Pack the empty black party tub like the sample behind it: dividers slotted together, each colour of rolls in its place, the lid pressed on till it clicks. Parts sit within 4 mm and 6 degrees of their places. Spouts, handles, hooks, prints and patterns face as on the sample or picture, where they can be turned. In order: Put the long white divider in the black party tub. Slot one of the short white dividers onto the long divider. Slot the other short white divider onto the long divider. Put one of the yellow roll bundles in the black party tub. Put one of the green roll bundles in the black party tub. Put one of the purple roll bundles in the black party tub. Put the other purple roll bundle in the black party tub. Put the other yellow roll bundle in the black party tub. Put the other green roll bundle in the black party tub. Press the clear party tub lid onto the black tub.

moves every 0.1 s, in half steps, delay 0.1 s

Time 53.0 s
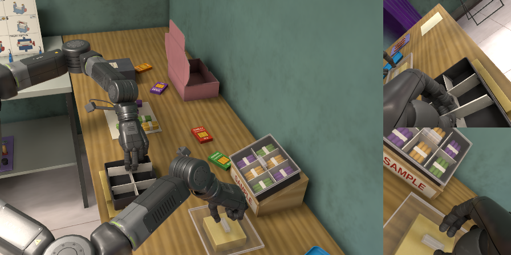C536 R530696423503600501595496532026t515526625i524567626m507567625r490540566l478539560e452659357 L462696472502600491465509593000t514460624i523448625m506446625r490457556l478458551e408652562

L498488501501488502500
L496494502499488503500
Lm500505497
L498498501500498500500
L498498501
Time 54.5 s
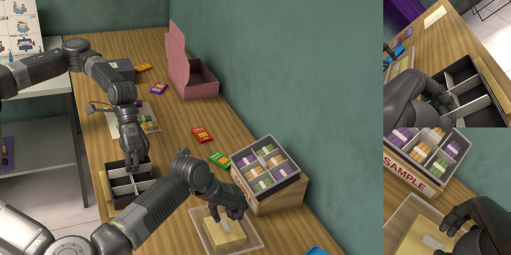C536 R530696423503600501595496532026t515526625i524567626m507567625r490540566l478539560e452659357 L462700473500600492459507591000t514460624i523448625m506447624r490457556l478458551e408653562

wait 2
L498498501t501496499i500502499m500502499
L498496501t499500500i500501500m499500500
Lt500501500i500499500m500499500
L498494501t500501500i500498500m500498500
L498490501504504500500t500502500i500498500m500498500
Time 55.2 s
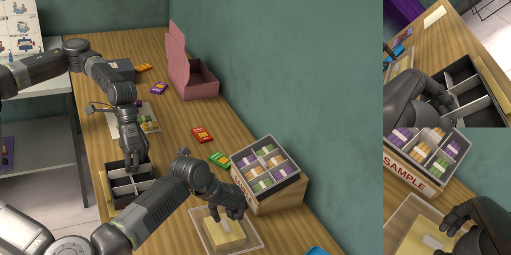C536 R530696423503600501595496532026t515526625i524567626m507567625r490540566l478539560e452659357 L462700473500600492459507591001t514462624i524447625m506445625r490457556l478458551e408652562

L497486499509508500500
L498484496511508500500i500497500m500499500r500501502l500501501
L499484498513510501500t501501500i500496500m500499500r500502504l500502504
L499486498512510501500m500498500r500501503l501503504
L497488499509508500500t501498500i500503500m500502500r500501508l501502507
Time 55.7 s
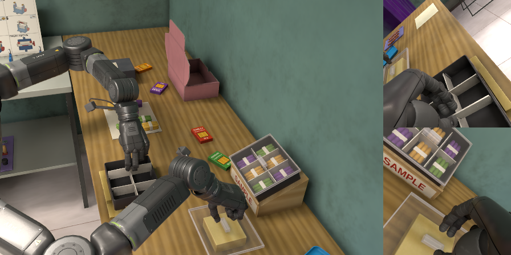C536 R530696423503600501595496532026t515526625i524567626m507567625r490540566l478539560e452659357 L462697472499600502466497594006t515464624i524442625m506443625r490459559l478460554e411648558

L498490501506504499500t500496500m500504500
L499490503i500505500
L498494501500500500500t500496500i500504500m500504500
L496500502t500496500i500503500m500503500
L496510502t500499500i500501500m500499500
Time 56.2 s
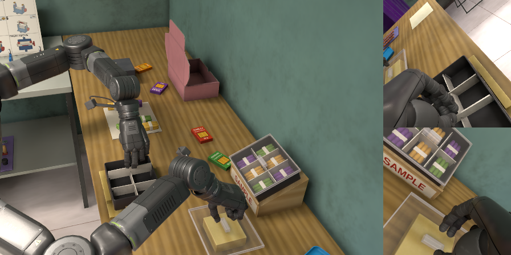C536 R530696423503600501595496532026t515526625i524567626m507567625r490540566l478539560e452659357 L462696472499600505468495595000t515459624i524448626m506448625r490459566l478461559e412647557

L496518502t501495498i499504499m500502499r500500499l501500499e500504500
L498522501t501490496i498506498m499505498r500500497l501500497
L498524501t501493498i499504499m500504499
L498528501r500500497l501500497
L499522503r500500497l500499498
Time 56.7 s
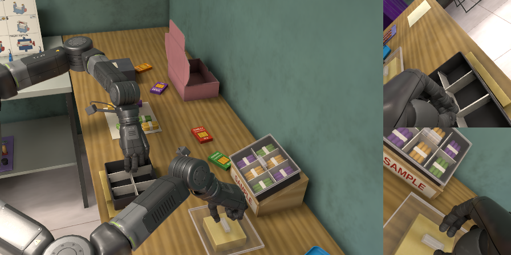C536 R530696423503600501595496532026t515526625i524567626m507567625r490540566l478539560e452659357 L462701472499600505468495595000t515457624i524449626m506449625r490460563l479461556e412649557

L504504505i499504498
L510494507r500499498l500499499
L517496508
L517506508
L510514507t501493498m499503499
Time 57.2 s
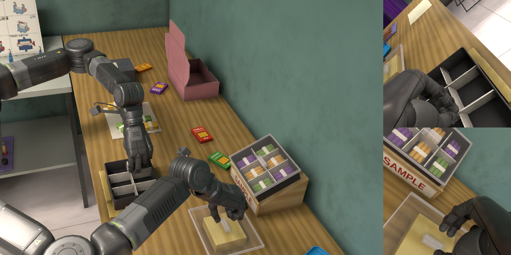C536 R530696423503600501595496532026t515526625i524567626m507567625r490540566l478539560e452659357 L466701473499600505468495595000t515457624i524450625m507449625r490459560l479460554e413650556

L504522505t501492497i499504499m499504498r500499498l500499498
L502522504t501494498i499502499m500503499
Li499503499l500500499
L498516505r500500501l500500501
hold
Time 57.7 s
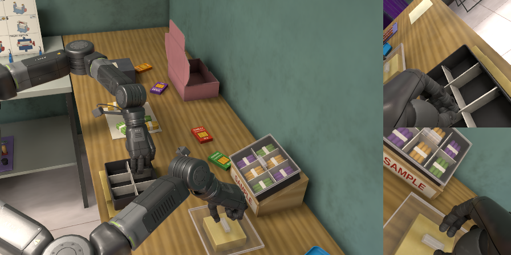C536 R529696423503600501595496532026t515526625i524567626m507567625r490540566l478539560e452659357 L467702473499600504468496595000t516457624i524449626m507449625r490458559l478459553e413651556

L497514503
L497502503
L497486503
L497466503e499478498
L496448502t500494498e497470499
L495450502t501492497i498504498m499503498r500500499l501500500e497474499
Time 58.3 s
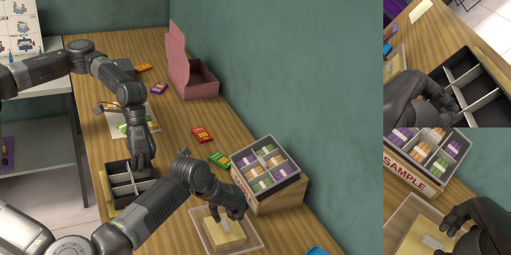C536 R530696423503600501595496532026t515526625i524567626m507567625r490540566l478539560e452659357 L467698474498600505468495595000t515457624i524450625m507449625r490458559l478459554e413648556

L496464502t501491497i498505498m499504498l501500499
L498480501t501490497r500500498
Lr500499498l500499498
Lr500499498
Lt501494498i499504499m500503499r500499498l500499498
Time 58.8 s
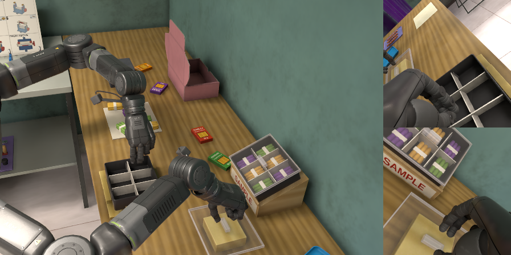C536 R530696423503600501595496532026t515526625i524567626m507567625r490540566l478539560e452659357 L467692474499600505468495595000t515456624i524449625m506449625r490457557l478458551e413645555

Lt500498499i499502499m500501499l500500499
Lt500504501i501494502m500502498
Lt500520504i501479504m499511484r499501501l500500501
Lt499531503i498460502m499513467r500502504l500501501
Lt501538500i494460498m500506459r500503505l501502505
Lt501537495i491468494m501497469r500501505l501503505
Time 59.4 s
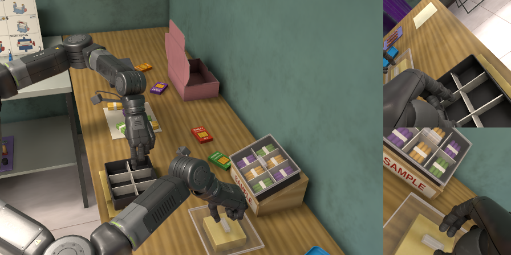C536 R530696423503600501595496532026t515526625i524567626m507567625r490540566l478539560e452659357 L466692474499600505468495595034t515487628i522413629m505462591r490459559l478459553e413645555

Li495481495l501502506
Li496489497r500500502
Lm500499498r500500502l500500503
Lr500500502
Lm500499499r500500502
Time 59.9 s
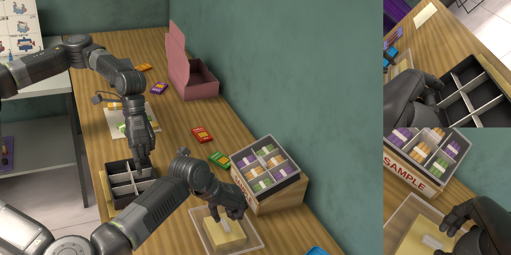C536 R530696423503600501595496532026t515526625i524567626m507567625r490540566l478539560e452659357 L466692474499600505468495595071t516512623i515395624m506457574r490460565l479461560e413645555

Lr500500502
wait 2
L501500522t500488502i500511502
L505502546t500483502i500517502
L508504573497500499500t499484501i500515501
L509506590t499488500i500511500
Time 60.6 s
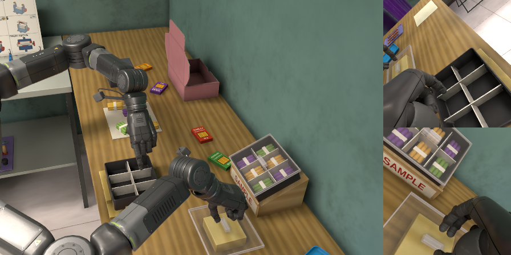C536 R530696423503600501595496532026t515526625i524567626m507567625r490540566l478539560e452659357 L468693482499600504468496595048t515497625i515411626m506456574r490460566l479461560e410648560

L512508600496500500500t500488500i500511500e461520541
L512510602496502500500t500487500i500511500e462516537
L511510604497502499500t500497500i500501500
L511508604497500499500t500494499i500505499m500500498r500500499l500500499
L513508604497500499500t500499500i500504500m500501500r500501500l501500500
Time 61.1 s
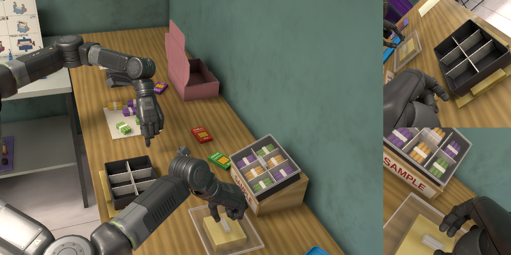C536 R530696423503600501595496532026t515526625i524567626m507567625r490540566l478539560e452659357 L472696509499600501468499595030t515484624i515421625m506456574r490460566l479461559e400653569

L513508604t500497500m500500501
L513510604497500499500t500498500i500503500m500500501r500500501e483510512
L512510602497500499500t500499500i500501500e488506508
L510510596497500499500e495508502
L510512587e503510497
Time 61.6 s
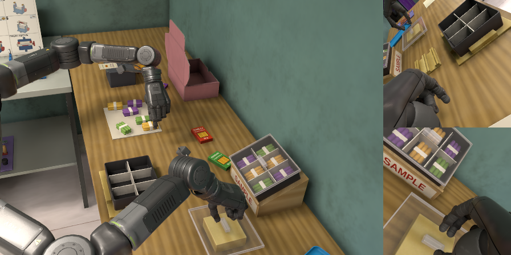C536 R530696423503600501595496532026t515526625i524567626m507567625r490540566l478539560e452659357 L476699536500600498468502595025t515481624i515426625m506457574r490460566l479461560e395656573

L509518564499500498500e506510495
L504522538
L500514515
hold
L499498498
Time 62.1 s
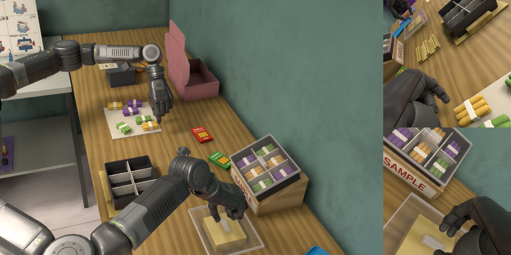C536 R530696423503600501595496532026t515526625i524567626m507567625r490540566l478539560e452659357 L477703546501600497468503595025t515481624i515426626m506457574r490460566l479461560e396658572

hold
hold
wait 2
L498498496
hold
hold
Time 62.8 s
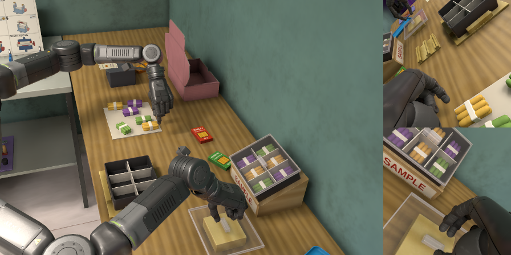C536 R530696423503600501595496532026t515526625i524567626m507567625r490540566l478539560e452659357 L478703545501600497468503595025t515481624i515426625m506457574r490460566l479461560e396658572

hold
L498510501
L496522502500502500500
L496528500
L497524499t500498500i500503500
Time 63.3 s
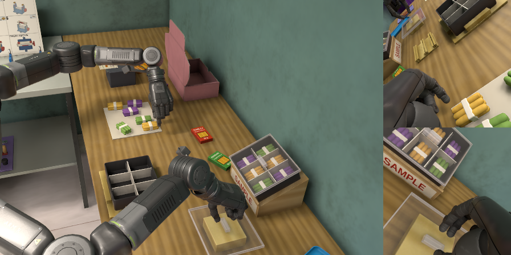C536 R530696423503600501595496532026t515526625i524567626m507567625r490540566l478539560e452659357 L477707545501600497469503595025t515481624i515426626m506457574r490460566l479461560e396660572

L497514499t500495500i500505500
L497506499i500505500
Lt500496500i500505500
L498498501t500496500i500506500
Lt500499500i500503500
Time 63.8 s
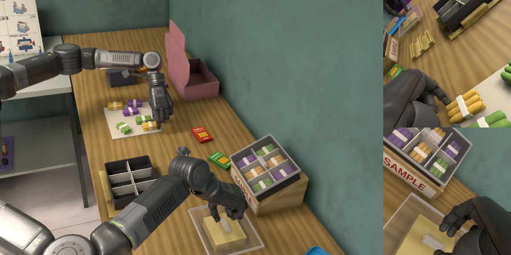C536 R530696423503600501595496532026t515526625i524567626m507567625r490540566l478539560e452659357 L477709545501600497469503595017t515476625i515431626m506457574r490460566l479461560e396662572

Lt500497499i500505499m500500499r500500499l500500499
L497494499t500496499m500500497r500500497l500500498
L497476499t500494499i500506499m500500497l500500497
L498452496m500500497r500500497
L497430484501500497500m500500497l500499498
